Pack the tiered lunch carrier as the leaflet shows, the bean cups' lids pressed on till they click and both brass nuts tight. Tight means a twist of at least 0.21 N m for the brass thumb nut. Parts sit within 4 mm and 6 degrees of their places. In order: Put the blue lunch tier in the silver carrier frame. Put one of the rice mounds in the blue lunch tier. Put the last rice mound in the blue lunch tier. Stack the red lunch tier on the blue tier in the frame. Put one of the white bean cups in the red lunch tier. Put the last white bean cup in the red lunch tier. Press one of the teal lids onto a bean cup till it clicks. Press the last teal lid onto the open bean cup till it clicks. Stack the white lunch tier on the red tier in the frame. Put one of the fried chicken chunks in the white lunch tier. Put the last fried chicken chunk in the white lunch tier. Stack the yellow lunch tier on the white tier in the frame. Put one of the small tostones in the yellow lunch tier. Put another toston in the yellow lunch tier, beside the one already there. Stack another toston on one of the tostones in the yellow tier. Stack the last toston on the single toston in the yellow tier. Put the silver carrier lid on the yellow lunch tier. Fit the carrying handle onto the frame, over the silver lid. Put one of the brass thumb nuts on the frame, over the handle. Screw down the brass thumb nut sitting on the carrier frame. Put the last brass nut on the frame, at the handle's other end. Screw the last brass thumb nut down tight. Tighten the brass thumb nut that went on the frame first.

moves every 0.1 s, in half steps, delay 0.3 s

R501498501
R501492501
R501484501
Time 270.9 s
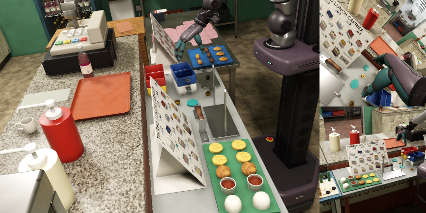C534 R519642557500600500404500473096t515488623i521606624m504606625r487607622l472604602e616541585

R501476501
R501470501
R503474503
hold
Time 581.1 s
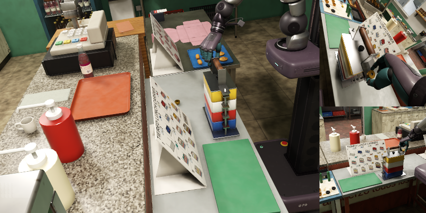C534 R542653550500600500432500427018t514522625i516566625m506545569r490542562l479541556e622541581

Rt497509499i503492499
Rt505511500i496489498
Rt510512499i493488497
Rt511508500i494491497
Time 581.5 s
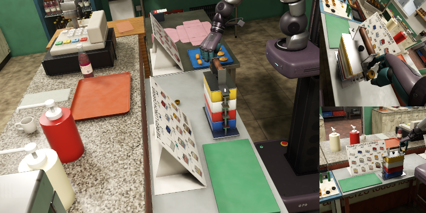C534 R542653550500600500432500427008t499529625i531559625m506545569r490542562l479541556e622541581

Rt511508499
Rt511508499i494492496
Rt512508498i494492496
Rt513509498i494492496
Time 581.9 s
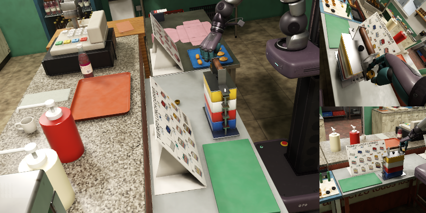C534 R542653550500600500432500427004t501531625i528555625m506545569r490542562l479541556e622541581

Rt513510497i494492496
Rt513511497i494491496
Rt512513497i495490496
Rt510514497
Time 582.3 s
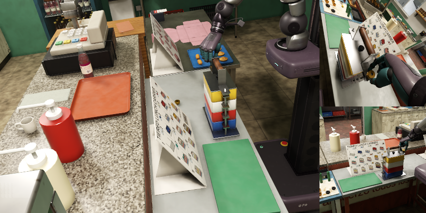C534 R542653550500600500432500427009t505528625i524559625m506545569r490542562l479541556e622541581

Rt505500500i498501500
Rt503497500i499504500
Rt501496500i499505500
Rt497498500i503503500
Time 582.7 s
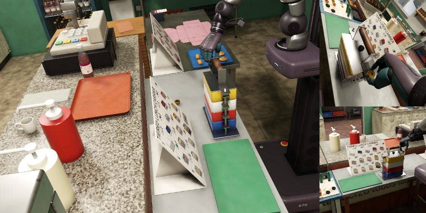C534 R542653550500600500432500427013t512525625i516562625m506545569r490542562l479541556e622541581

Rt491501500i509500500
Rt486505500i514495500
Rt486508500i512493500
Rt493508499i506492499
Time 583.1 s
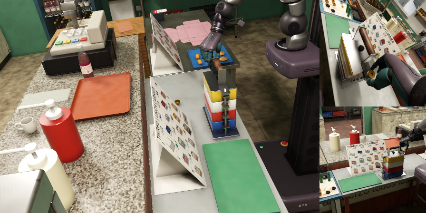C534 R542653550500600500432500427019t512522625i518566625m506545569r490542562l479541556e622541581

Rt502510499i498490498
Rt509512499i493488497
Rt511512499i493489497
Rt512508500i495492497
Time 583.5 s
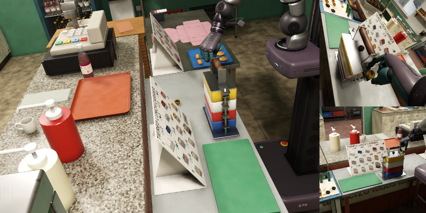C534 R542653550500600500432500427006t498530625i531558625m506545569r490542562l479541556e622541581

Rt512507499i495492496
Rt512508499i494492496
Rt513508498i494492496
Rt513510498i494492496
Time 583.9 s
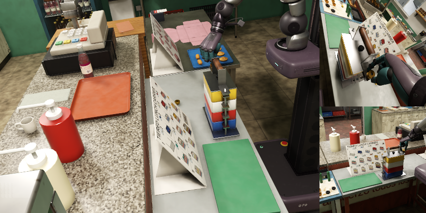C534 R542653550500600500432500427004t501531625i528556625m506545569r490542562l479541556e622541581

Rt513511497i494491496
Rt513512497i495490496
Ri496489496
Rt509514496
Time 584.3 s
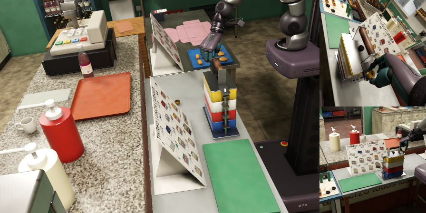C534 R542653550500600500432500427010t506527625i522559625m506545569r490542562l479541556e622541581

Rt503499500i498503500
Rt502496500i500505500
Rt499497500i502505500
Rt493499500i507502500
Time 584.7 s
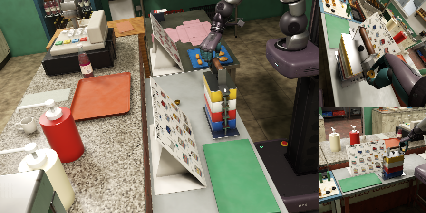C534 R542653550500600500432500427013t514525625i515562625m506545569r490542562l479541556e622541581

Rt487503500i512497500
Rt485507500i513493500
Rt491508499i509492499
Rt499510499i501491499
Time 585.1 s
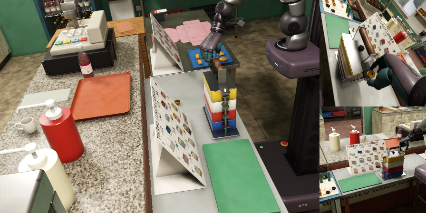C534 R542653550500600500432500427018t510522625i520566625m506545569r490542562l479541556e622541581

Rt507512499i495489497
Rt510512499i492488497
Rt511508500i494492497
Rt511508499
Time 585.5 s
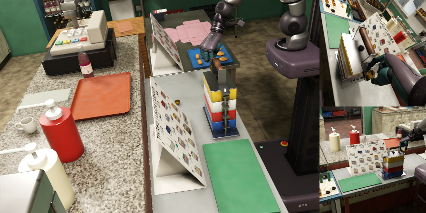C534 R542653550500600500432500427005t499531625i530556625m506545569r490542562l479541556e622541581

Rt511508499
Rt511509498i495492496
Rt512509498
Rt512510498i494492496
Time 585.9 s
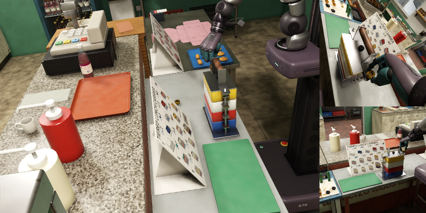C534 R542653550500600500432500427005t502530625i527556625m506545569r490542562l479541556e622541581

Rt512510498
Rt511511497i495491496
Rt511512497
Rt503500500i499502500
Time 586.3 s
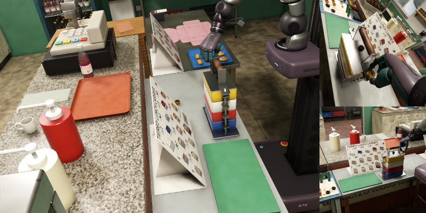C534 R542653550500600500432500427009t505528625i523559625m506545569r490542562l479541556e622541581

Rt500497500i501505500
Rt499497500
Rt496499500i504502500
Rt492502500i507498500
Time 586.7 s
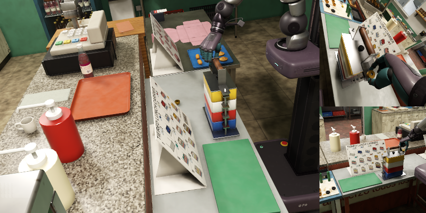C534 R542653550500600500432500427013t510525625i520562625m506545569r490542562l479541556e622541581

Rt490505500i509495500
Rt492507500i508494500
Rt498508500i503493500
Rt505510499i496490498
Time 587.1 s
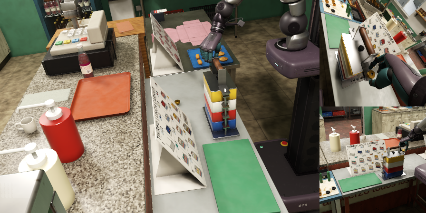C534 R542653550500600500432500427015t503524625i526564625m506545569r490542562l479541556e622541581

Rt510512499i492488496
Rt512508500
Ri495492497
Ri496492497
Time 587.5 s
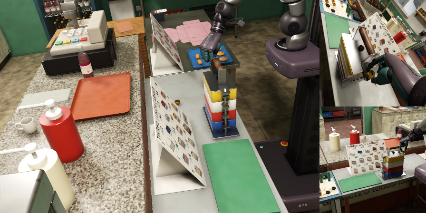C534 R542653550500600500432500427003t500532625i529555625m506545569r490542562l479541556e622541581

Rt510508499i496492497
R503500500
Rt510509499i496492497
hold
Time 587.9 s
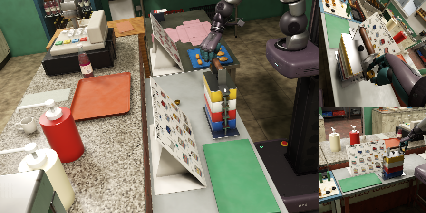C534 R542653550500600500432500427005t502531625i527556625m506545569r490542562l479541556e622541581

Ri496492497
hold
Rt507512498i496490496
Rt504507499i499495498
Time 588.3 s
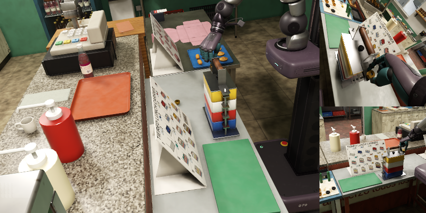C534 R542653550500600500432500427006t503530625i527556625m506545569r490542562l479541556e622541581

Rt499500499i502502499
Rt498497500i504505500
Rt500496500i500506500
Rt505494500i495507500
Rt511494500i490506500
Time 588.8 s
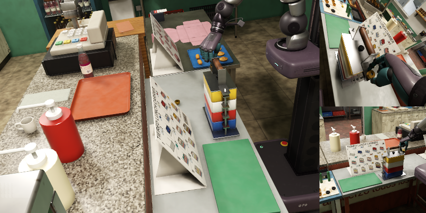C534 R542653550500600500432500427006t502529624i527557625m506545569r490542562l479541556e622541581

Rt512496500i489504500
Rt499501500i501500500
Rt502502500i497503500m500499503r500500502l500499501
Rt504502500i497503501m500499505l500500502
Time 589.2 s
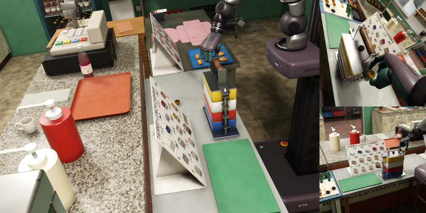C534 R543653550500600500432500427016t506524625i523565625m506545569r490542562l479541556e622541581

Rt507502500r500500502l500500502
R501490501i498500500l500500502
R501478501t503502499r500499501
R494456505500496500500r500499501l500499501
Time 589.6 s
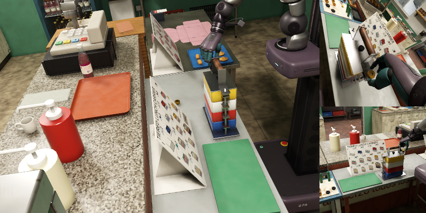C534 R542653550500600500432500427018t512523625i517569625m506544572r490542563l478540557e622541581

R482434510500492500500i499500500
R455436522500482500500t499500500r500499501
R424454536500472500500t498496501i499503500
R400486547500464500500t498494501i500505500
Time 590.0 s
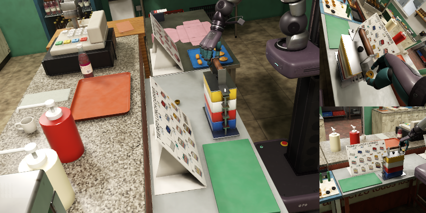C534 R542650550500600500432500427016t517525624i516569625m506543574r490541565l478540559e624541580

R387510554500458500500
R385534555500458500500t500497500
R391552552500460500500
R401572549500464500500
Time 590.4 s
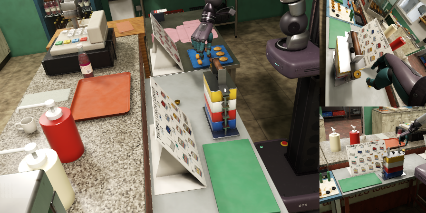C534 R532642554500600500442500418020t515522625i515572626m506544574r490540566l478539559e618542582

R411588542500466503500
R424602536500472503500
R438614529500476503500
R451622523500480500500
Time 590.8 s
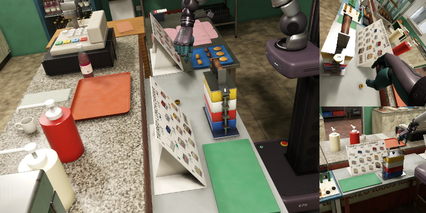C534 R514649562501600500462500407024t515520625i515574626m506544574r490540566l478539559e596551591

R461628519500484500500
R471630515500488500500
R478632512500492503500
R487626506
